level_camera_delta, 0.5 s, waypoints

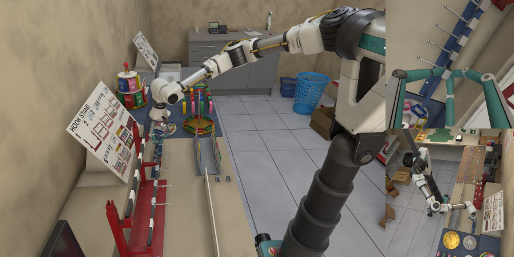R -186 677 905, -17 98 -1, -98 -17 -5, 6, tips 0 -18 198, 4 3 199, -4 3 199. Base. Camera 760, 0 55 83, 100 0 0

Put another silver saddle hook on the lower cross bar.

R564421338500500500510t500519494i478486488m522486488 B500500500
